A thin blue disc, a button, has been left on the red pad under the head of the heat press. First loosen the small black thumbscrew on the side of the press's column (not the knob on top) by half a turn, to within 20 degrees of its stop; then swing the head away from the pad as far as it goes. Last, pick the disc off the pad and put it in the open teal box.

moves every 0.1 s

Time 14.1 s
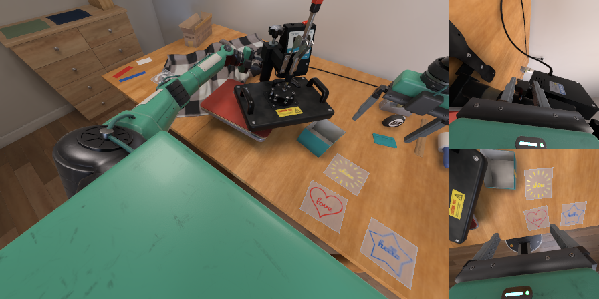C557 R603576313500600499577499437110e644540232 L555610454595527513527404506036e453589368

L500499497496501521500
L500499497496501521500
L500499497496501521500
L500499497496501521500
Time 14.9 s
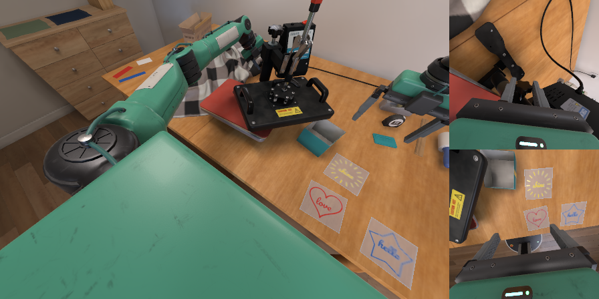C557 R603576313500600499577499437110e644540232 L553612453560580505578440517036e468567373

L501497497500501503515
hold
hold
L500499498
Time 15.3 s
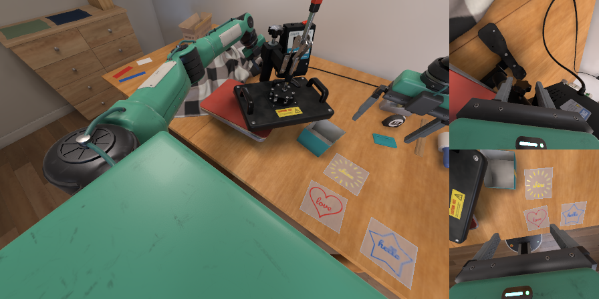C557 R603576313500600499577499437110e644540232 L553611453558581505580442517051e470566373

L500499498501500498500
L501498498503500490500
L501498498504500481500e472520500
L500498498505500474500
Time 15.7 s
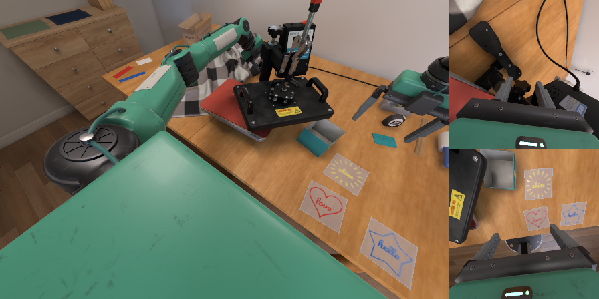C557 R603576313500600499577499437110e643540232 L554611453569572507571431514051e462571373

L501496498506501470500
L501496499507501468500
L501496499507500468500
L500496499506499468500
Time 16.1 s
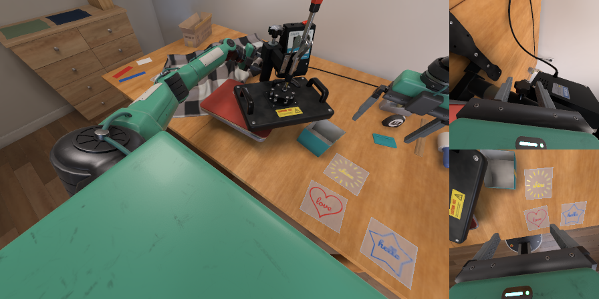C557 R603576313500600499577499437110e644540232 L555610453593534512533406506051e452588369

L500496499506500468500
L500497498506500472500
L500498497505499478475
L500498497503499487500
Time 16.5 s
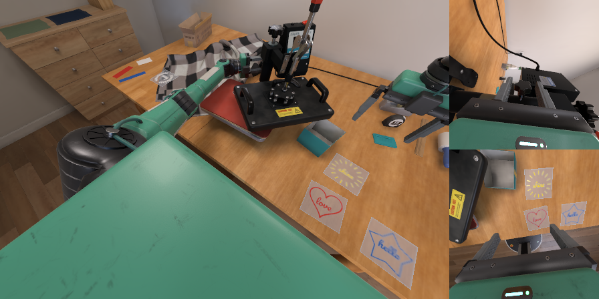C557 R603576313500600499577499437110e644540232 L554609454599493513493400498049e460601362

L500498498501500495500
hold
L500498498500500501500
L500498498499500507500
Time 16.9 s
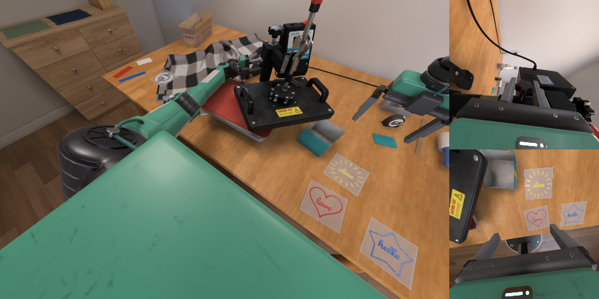C557 R603576313500600499577499437110e644540232 L554609454599489513490401498036e461602362

L500498498497500513500
L500499498496500518500
L500499498496501521500
L501499498496501521500
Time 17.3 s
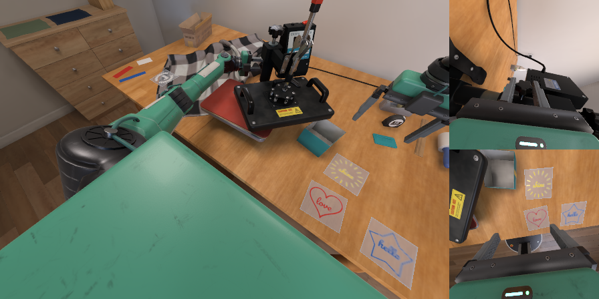C557 R603575313500600499577499437110e644540232 L555610454598515513515401503036e454596365

L501499498496500521500
L501499498496500522500
L501499498496500522500
L501499498496501521500
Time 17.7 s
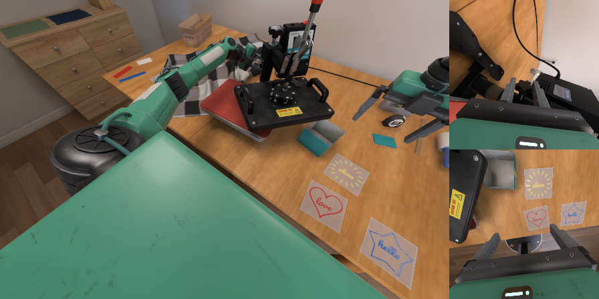C557 R603576313500600499577499437110e644540232 L554611454588547511546412510036e453583370

L501499497496501521500
L501499497496501521500
L501499497496501521500
L501498497497501518500
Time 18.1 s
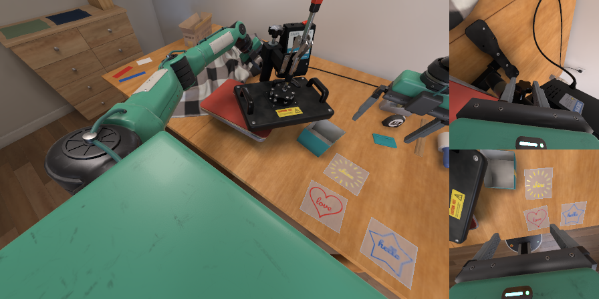C557 R603576313500600499577499437110e644540232 L553611453568573507571431516036e463572373

L501498498498501514500
L502497498499501508500
L502497498
hold
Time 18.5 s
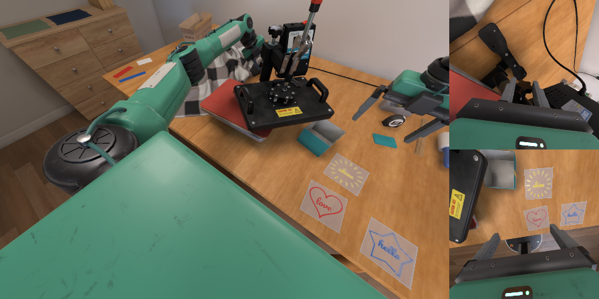C557 R603576313500600499577499437110e644540232 L553612453558581504579442517036e470567373

hold
L502497498501500501515
hold
hold
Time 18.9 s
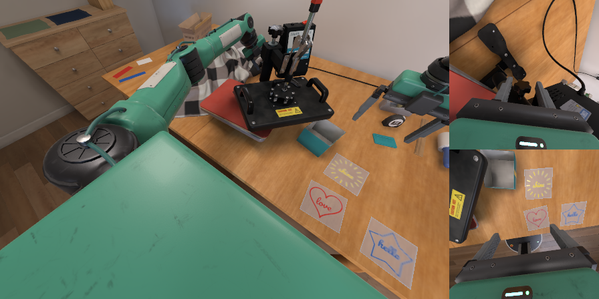C557 R603576313500600499577499437110e644540232 L554611454558581505580442517051e470567372

hold
L497496497
L490487499
L482476500500501499500
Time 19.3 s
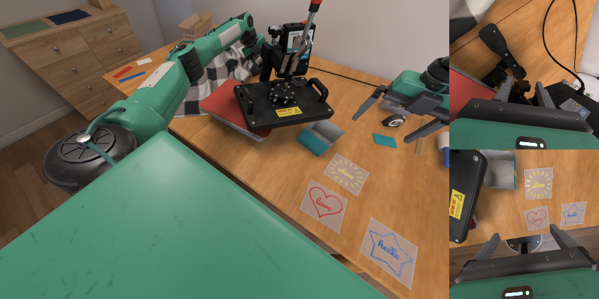C557 R603576313500600499577499437110e644540232 L552609454558582505580442517051e468566373

L473467499501503499500e480487504
L468465496502506499500e473485503
L467472486506515497500
L469484476509524494500
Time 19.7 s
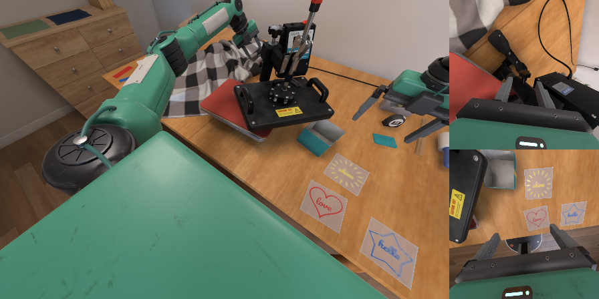C557 R603575313500600499577499437110e644540232 L539596452560580502580440504051e453562374

L471493472510528493500
L473497470510529493500
L474498469510529493500
L474498469511529493500
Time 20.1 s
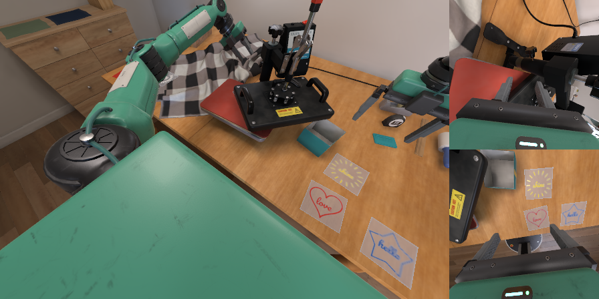C557 R603575313500600499577499437110e644540232 L527594440566574487566435463051e437567372

L475498470511529494500
L477498470511529494500e484502496
L480498471510529493500
L482498472510529493500
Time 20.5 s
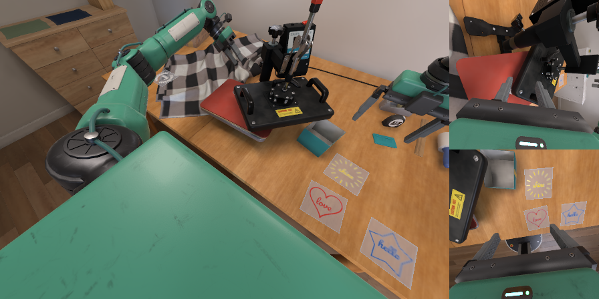C557 R603576313500600499577499437110e644540232 L517594428564571471536438430051e427568369

L485498473511529494500
L489499474511529494500
L492498475510529494500
L495498476510529494503
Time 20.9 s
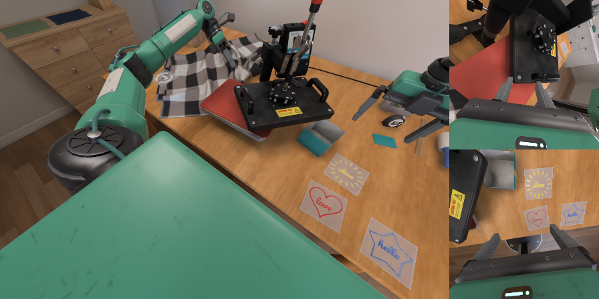C557 R603576313500600499577499437110e644540232 L512593417555571456496450414051e425570369

L499499476511529494500e508498503
L502499477511529493500
L504498479511528493500
L508499480511528494500
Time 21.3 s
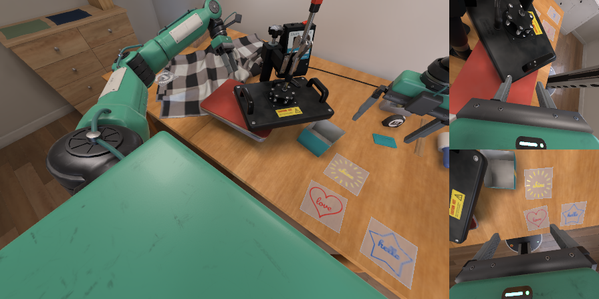C557 R603576313500600499577499437110e644540232 L512593408541574447454467418054e427570369

L511499481510528494500
L513499481510529494500
L513499482511529494500e517495504
L513499482511528493500e514488505
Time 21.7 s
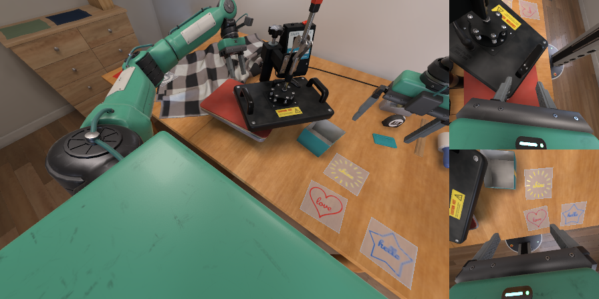C557 R603576313500600499577499437110e644540232 L516593401526579444423482438054e434569371

L513501481511528493500e511486504
L513506480510526494500e511492503
L512515479508519496500e509501502
L509522479505512497500e503507500
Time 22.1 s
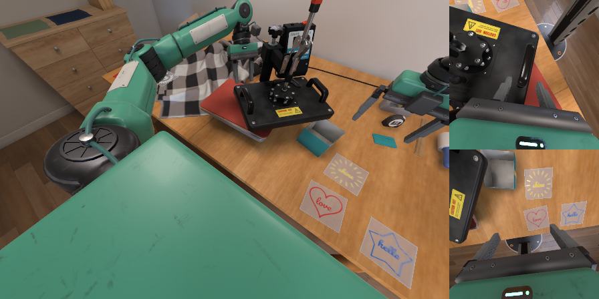C557 R603576313500600499577499437110e644540232 L523597392512586450403498474054e437566372

L505524482502506499500
L502520486500502499497
L501511492
L500503497500499500497
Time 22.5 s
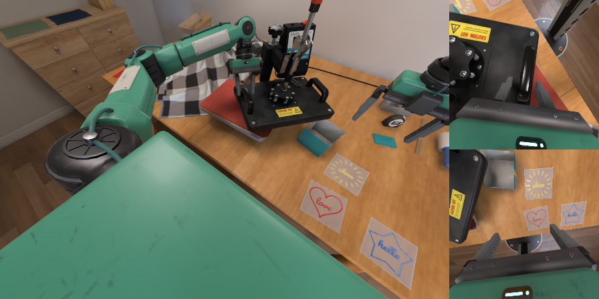C557 R603576313500600499577499437110e644540232 L524606386510586451402500480051e436570371

L501499499500499500497
L501498499500500500497
L500498498500500500497
L500499498501500500497
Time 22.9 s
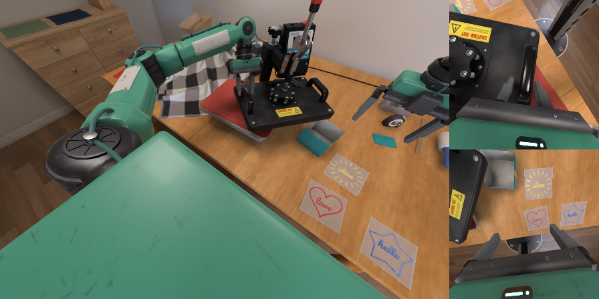C557 R603576313500600499577499437110e644540232 L524606386510586451402500480045e436570371

L500499499501500500497
L500499499500500500497
L500499499500500500497
L500499499500500500497
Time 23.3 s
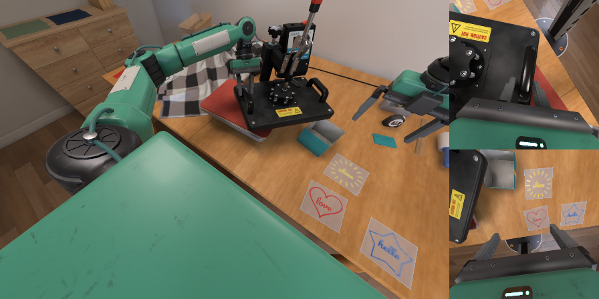C557 R603576313500600499577499437110e644540232 L524606386510587451402500480039e436570371

L500498498500500500497
L500498498500500500497
L499499499500500500497
L499499499500500500497
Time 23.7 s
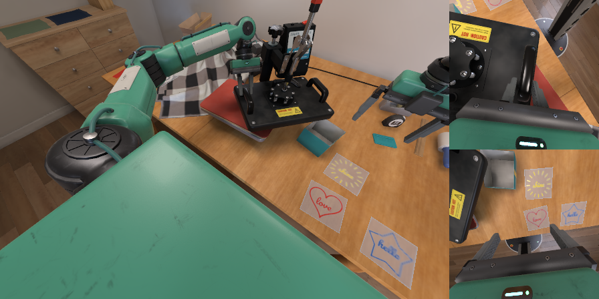C557 R603576313500600499577499437110e644540232 L524606386510587451402500480033e436570371

L500499499500500500497
L500499498500500500497
L500499498500500500497
L500499499500500500497
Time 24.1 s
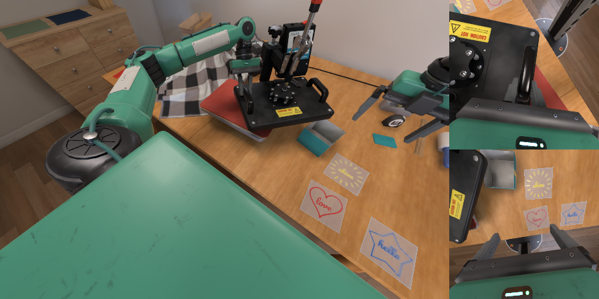C557 R603576313500600499577499437110e644540232 L524606386510586451402500480027e436570371

L500499499500500500497
L500499498501500500497
L500498498501500500497
L500498499500500500497
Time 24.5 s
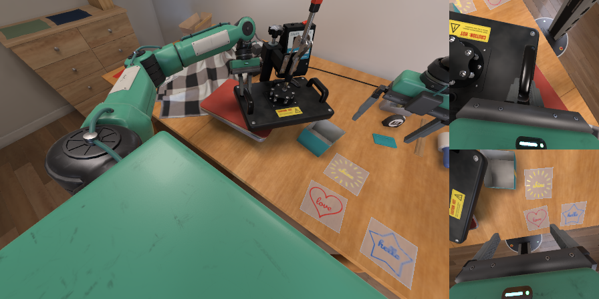C557 R603576313500600499577499437110e644540232 L524606386510587451402500480021e436570371

L501499499500500500497
L501499499
L501499499500500500497
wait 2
L511499494500495500500
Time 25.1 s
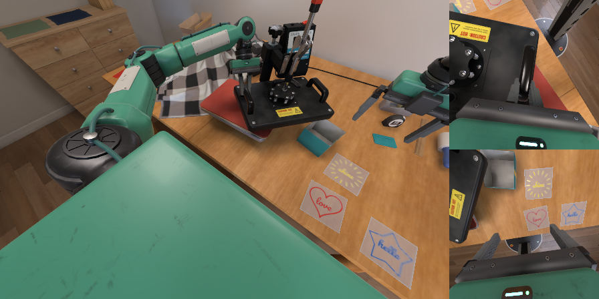C557 R603576314500600499577499437110e644540232 L524606386510587451402500480019e436570372

L522499488500489500500
L533499484499484499500
L537499484498482499500
L540499486498481499500e515503502
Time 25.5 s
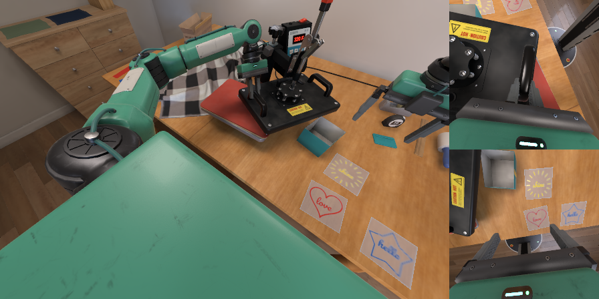C557 R603576314500600499577499437110e644540232 L536606381521586453409500459019e439572372

L541499489498481498500e516502502
L540499492498481498500
L540499494498481498500
L540498497497481497500
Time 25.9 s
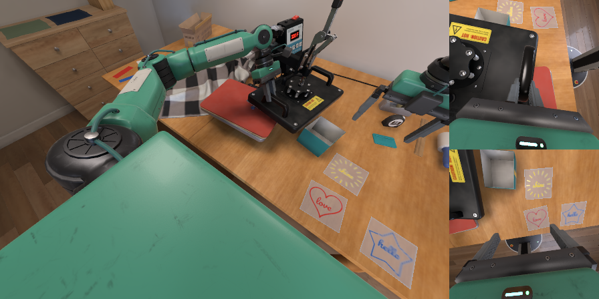C557 R603576314500600499577499437110e644540233 L553606378535584459424500434019e445573372

L540498500497481497500
L540498503497481497500
L539498505498481496500
L538498508498482496500e521501500
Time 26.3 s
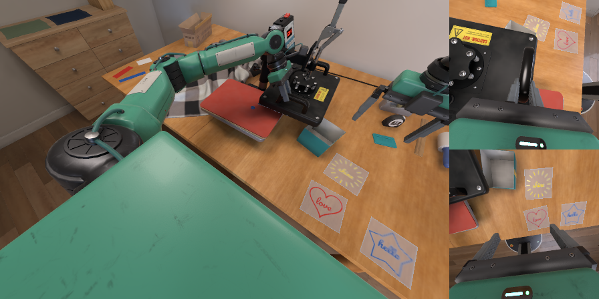C557 R603576314500600499577499437110e644540232 L570606379550581468446500416019e454575372

L537498510498482496500e522499500
L536498513498481496500
L535498516498481495500
L534498518499481495500
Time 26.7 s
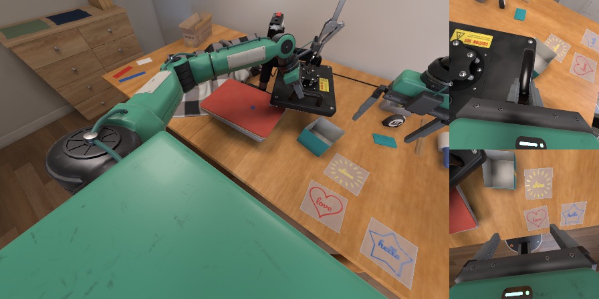C557 R603575313500600499577499437110e644540232 L586605385562577482472500404019e463575372

L532498520499481495500
L530498523499481494500
L529498525499481494500e523498497
L527498527500481494500
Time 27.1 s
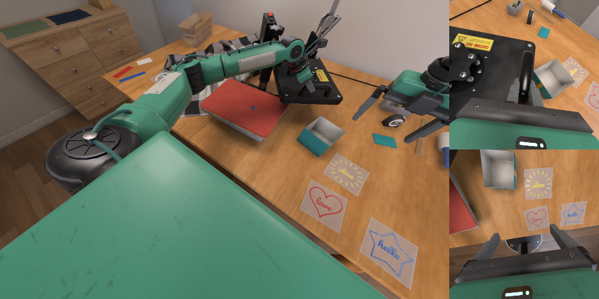C557 R603575313500600499577499437110e644540232 L599605396570571499499500400019e472575371

L525498529500481494500
L522498530501480494500
L520497532501480494500
L517497533501481494500
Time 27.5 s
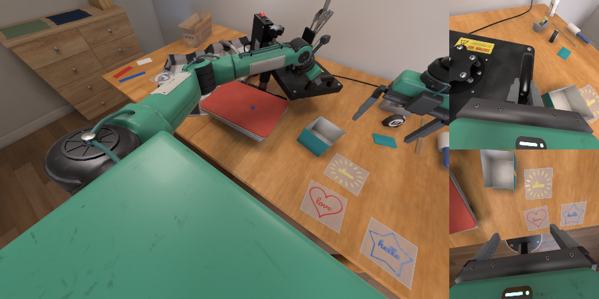C557 R603576313500600499577499437110e644540232 L608605408573566518524501403019e481574369

L514498534502481494500
L511498531502482495500
L507498527502485496500
L505498522502487496500
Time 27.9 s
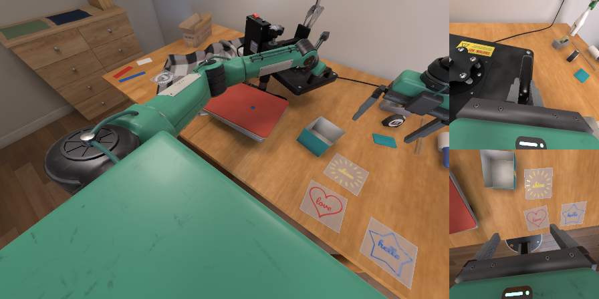C557 R603576313500600499577499437110e644540232 L615605423570560539549500413020e490574366

L503498520502488497500e517497493
L502498518502490498500e518494494
L501498515501491498500e516496494
L500499508e512500495
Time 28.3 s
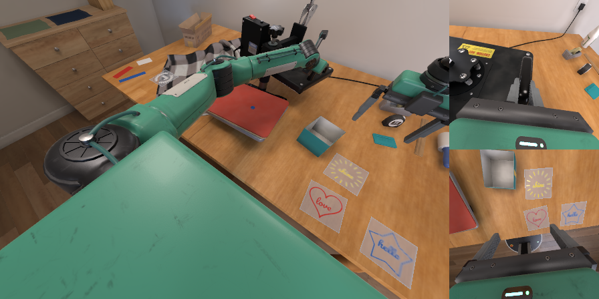C557 R603576313500600499577499437110e644540232 L616605432566556550560500420020e495572364

L499499502500497499500
hold
hold
R506499487 L500499499500499500527
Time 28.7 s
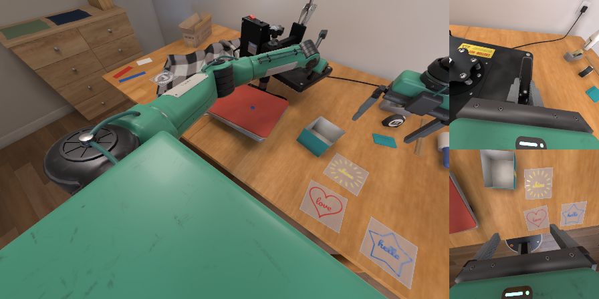C557 R603576313500600499577499437110e644540232 L616605432566556550561500421019e496573364

R513499476 L499498497500500500500
R515499473 L492490491
R513500477 L482482486
R506499487 L470477482499499502500
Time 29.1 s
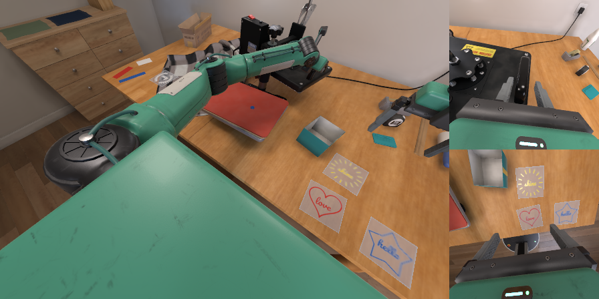C557 R609576303500600499577500437110e647541222 L611600428565556550561500421047e489572367

L462479478497500505500
L456488477493500509500e466488512
L453499476490500512500
L451507476488501515500
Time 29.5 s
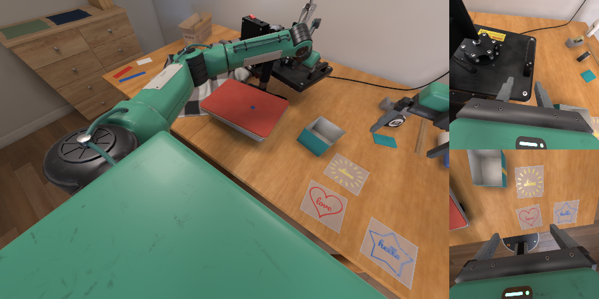C557 R610576303500600499577499437110e648541221 L593596418556570544561500421047e473568372

L451512477487501516497
L450514478487500517500
L450517478487500517500e481493503
L451519478487501517500
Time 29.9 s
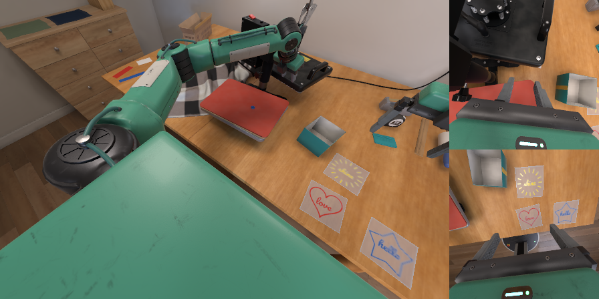C557 R610575303500600499577499437110e648541221 L572603409537588529561500421044e462565374

R499499498 L451521478488501516500
L452523478488500516500
L453525478488500516500
L454525478488500515500
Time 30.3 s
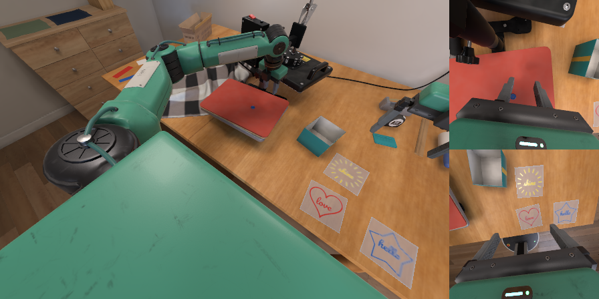C557 R609575303500600499577499437110e648541221 L552613400516598513561501421044e453566374

L455524480488500514500e485503499
L463520483490501512500
L473514487492501509500
L485507492495500506500
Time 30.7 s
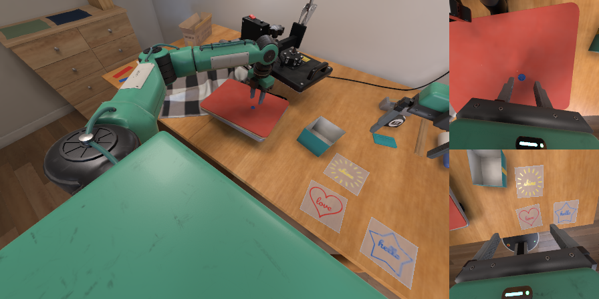C557 R610575303500600499577499437110e648541221 L538621394501600501561500421044e446568373

hold
hold
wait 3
R499498498
hold
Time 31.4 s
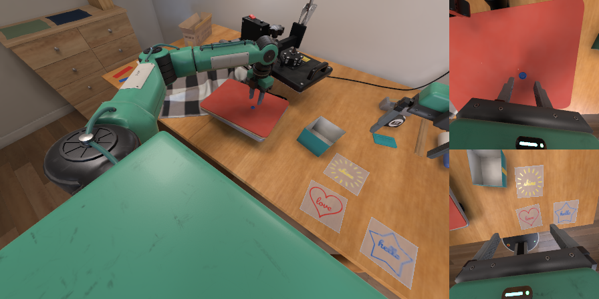C557 R609575302500600499577499437110e648541221 L537621394500600500561500421044e446568373

hold
hold
L498510499500500500497
L497520499
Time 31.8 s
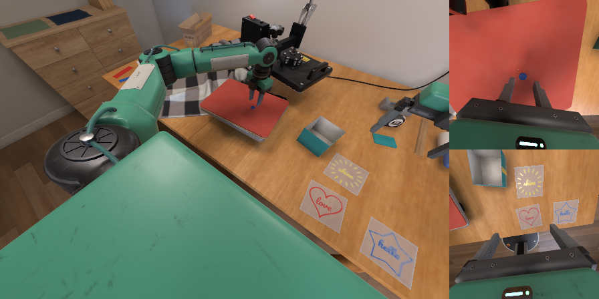C557 R609575302500600499577499437110e648541221 L537624394499600500561500421041e446569373

L497524499
L498521500
L499516499
L500510499
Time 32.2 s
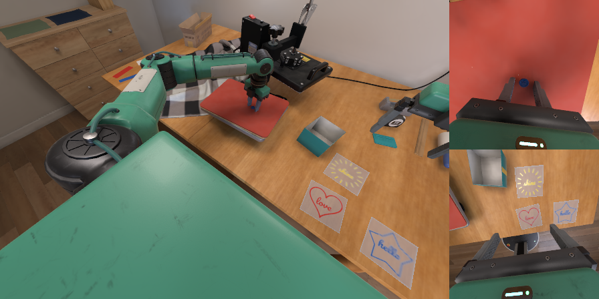C557 R609575302500600499577499437110e648541221 L536631394500600500561500421041e446573373

L500506499
L500506499500500500496
hold
hold
